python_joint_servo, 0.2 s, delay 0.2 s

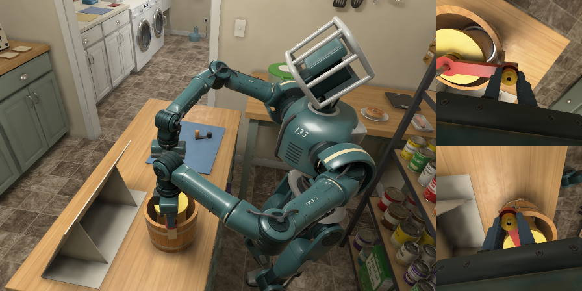R joints 112 7 -117 67 -60 78 153, 536 -26 1064, -1 1 -100, -98 19 1, 26. L joints 91 33 -80 78 -92 100 -143, 543 187 1065, 0 0 -100, 13 99 0, 25. Torso joints 439. Base. Camera 553 764 1772, -18 -78 -60, -98 18 6
right.servo_j([1.957, 0.124, -2.035, 1.175, -1.041, 1.369, 2.668])
right.gripper.move(0.026)
left.servo_j([1.582, 0.575, -1.397, 1.362, -1.598, 1.754, -2.490])
left.gripper.move(0.025)
torso.move(0.439)
base.move(0.000, 0.000, 0.000)

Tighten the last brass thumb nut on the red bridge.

right.servo_j([1.957, 0.122, -2.037, 1.169, -1.034, 1.371, 2.693])
right.gripper.move(0.045)
left.servo_j([1.582, 0.573, -1.397, 1.363, -1.598, 1.754, -2.497])
left.gripper.move(0.044)
